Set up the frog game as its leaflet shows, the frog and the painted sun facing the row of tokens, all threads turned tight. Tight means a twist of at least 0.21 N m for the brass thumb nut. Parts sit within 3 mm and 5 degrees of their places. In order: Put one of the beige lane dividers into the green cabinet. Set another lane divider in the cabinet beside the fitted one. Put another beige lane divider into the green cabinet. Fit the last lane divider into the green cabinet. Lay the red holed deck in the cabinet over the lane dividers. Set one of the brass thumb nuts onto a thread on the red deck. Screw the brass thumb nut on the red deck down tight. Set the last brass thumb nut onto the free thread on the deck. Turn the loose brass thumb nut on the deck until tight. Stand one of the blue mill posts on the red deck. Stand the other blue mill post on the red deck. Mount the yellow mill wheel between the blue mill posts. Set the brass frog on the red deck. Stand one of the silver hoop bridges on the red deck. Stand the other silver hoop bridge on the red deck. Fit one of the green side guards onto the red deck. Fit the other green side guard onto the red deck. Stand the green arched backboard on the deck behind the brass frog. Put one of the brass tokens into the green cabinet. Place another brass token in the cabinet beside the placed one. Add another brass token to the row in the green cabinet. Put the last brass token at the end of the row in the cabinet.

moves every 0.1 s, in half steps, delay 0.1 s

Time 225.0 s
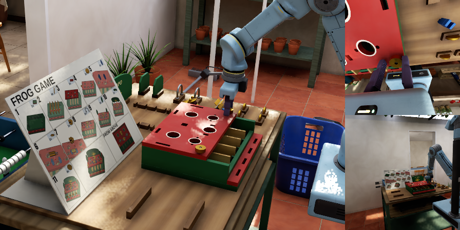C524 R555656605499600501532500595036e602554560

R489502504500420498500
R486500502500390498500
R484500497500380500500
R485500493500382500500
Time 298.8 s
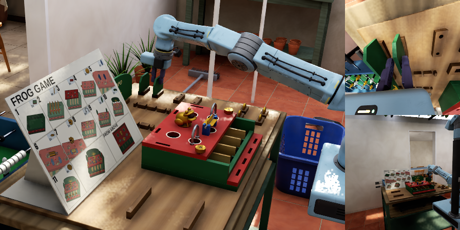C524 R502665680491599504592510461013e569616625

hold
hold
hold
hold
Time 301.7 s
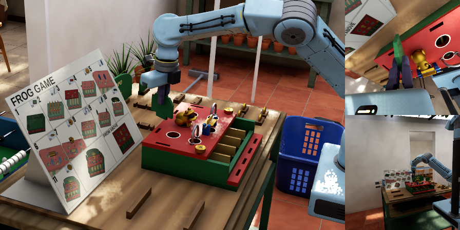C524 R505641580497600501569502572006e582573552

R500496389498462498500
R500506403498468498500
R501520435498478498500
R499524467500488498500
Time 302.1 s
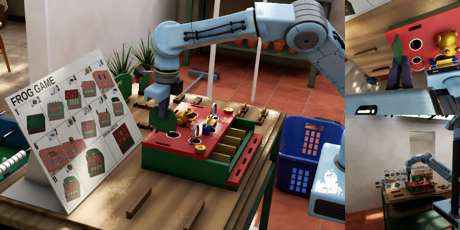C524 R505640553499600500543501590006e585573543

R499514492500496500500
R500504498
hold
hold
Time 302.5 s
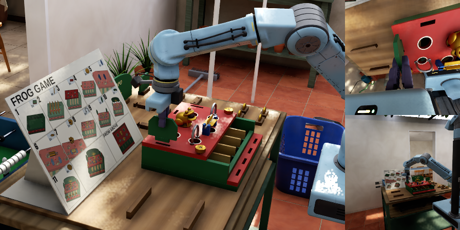C524 R505643549499600500538500592006e584574541

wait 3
R502508500
R502514500
R502514500
R500512500
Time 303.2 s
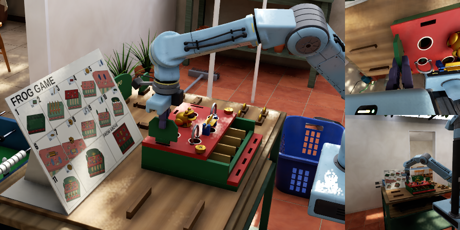C524 R505645549499600500539500592006e584575541

R500516500
R500518500
R500512500
R500504500500500500500
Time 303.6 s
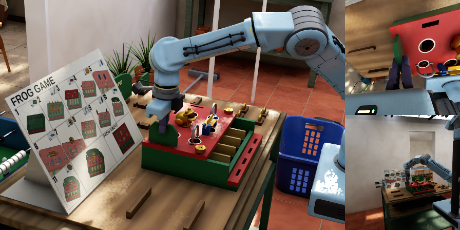C524 R505648549499600500538500592006e584576540

hold
R500502500
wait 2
R500502500500500500510
R500502500500500500509
hold
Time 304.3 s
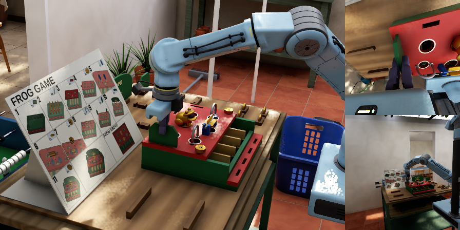C524 R505648549499600500538500592009e584576540

hold
hold
hold
R500484502
R501466504
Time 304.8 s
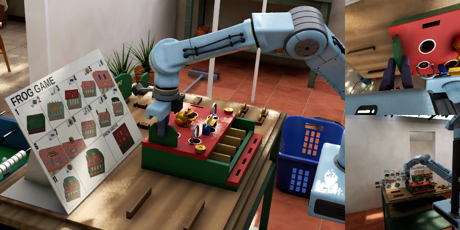C524 R505648549499600500538500592015e584576540

R501450504
R498444510500504500514
R497454544502516502500
R495468580501526504500
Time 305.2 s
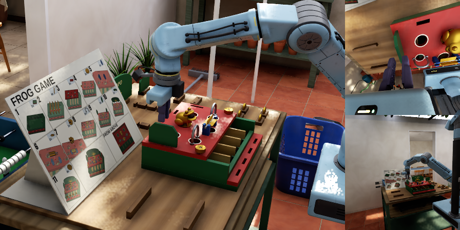C524 R505639550499600500539500592015e585573542

R493490602501534506500
R490508610503538509500
R492516612502538511500
R493518616500538510500
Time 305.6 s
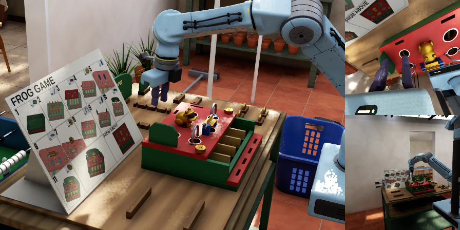C524 R503636573493600503563502578029e584571549

R491516614500538510500
R492518610501538508500
R492518610500538510500
R492516612498536510500
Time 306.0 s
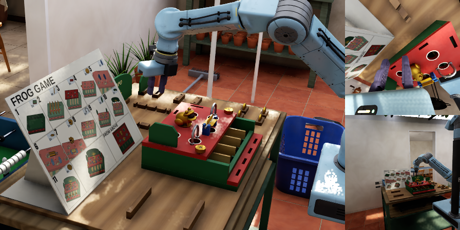C524 R502640595488599505580507559029e579573558

R492516612498536510500
R492516612498536512500
R492516612498538512500
R492516612496538512500
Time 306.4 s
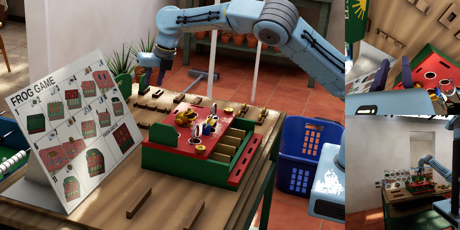C524 R499644623481598507594515531029e574578570

R492518610496536512500
R492516610496536512500
R492516612496536513500
R491518614494536513500
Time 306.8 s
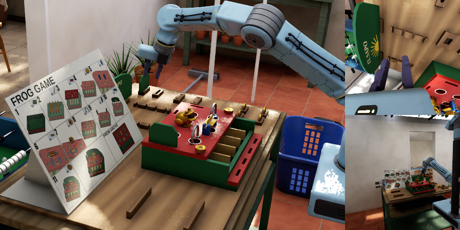C524 R497647647476596510597524503029e569585585

R491518614494536513500
R492518612494536513500
R491522602494532511500
R489528591494528511500
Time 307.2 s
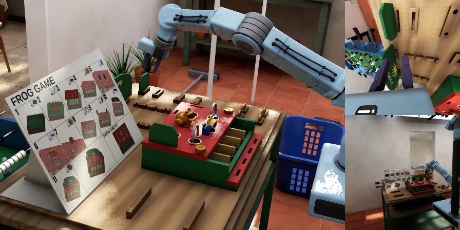C524 R495651672470595513592532476029e567596605

R488532563497518508500
R488528535497510504500
R492516511500504502500
hold
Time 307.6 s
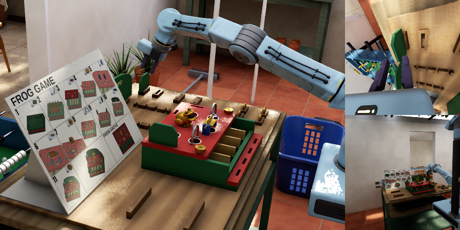C524 R493657684467594514586535464029e568608620

hold
hold
hold
R494510501
R487522504
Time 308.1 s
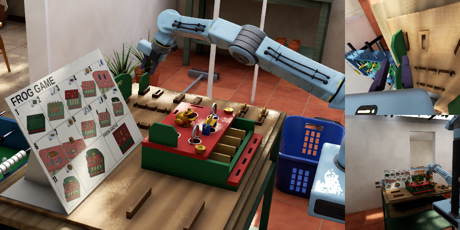C524 R493657684467593514586536464029e568609620

R485530506
R489528506
R491522505
R491518503
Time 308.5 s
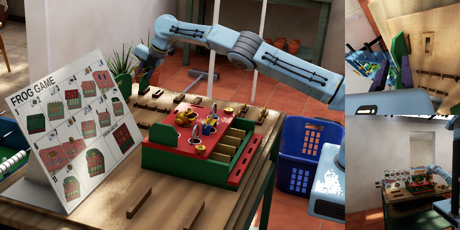C524 R490663685467593514586536464029e568615623

R496510501
R498504502
hold
R500500500500500500480
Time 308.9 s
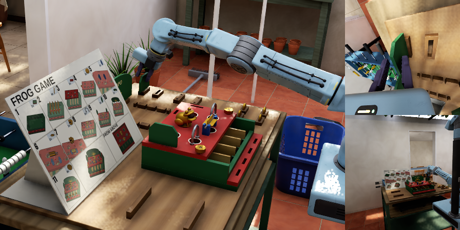C524 R489665685467593514586536464029e568618625

hold
hold
hold
hold
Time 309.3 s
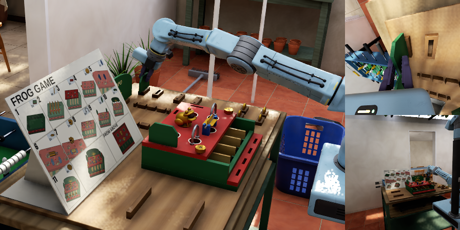C524 R489665685467593514586536464014e568618625

hold
hold
hold
R496498501
R496494501
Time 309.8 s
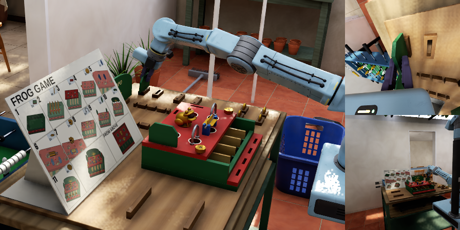C524 R490665685468594514587535464012e568618625

R496490501
R496486501
hold
R498496500500500502494
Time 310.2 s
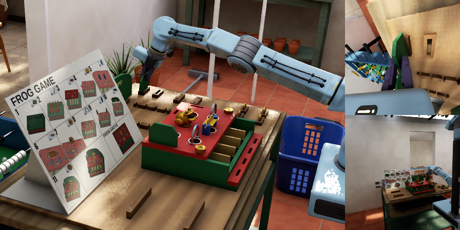C524 R490664685468594514587535464012e568618626

R500498498500500500494
R502498498500500498494
R502498498498500498495
R502498498
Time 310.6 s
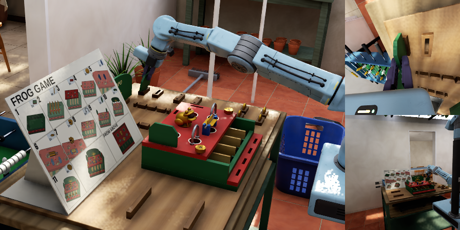C524 R491663684470595513587533464008e568618626

R500490498500500500500
R500480498
R507472497
R511460492502498500500
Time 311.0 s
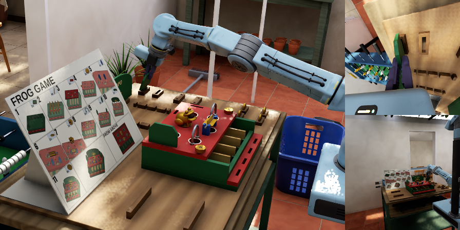C524 R492661684472595512588531464006e569616626

R521450473503488496500
R531450457505476493500
R542454432508462489500
R546468416509450485500
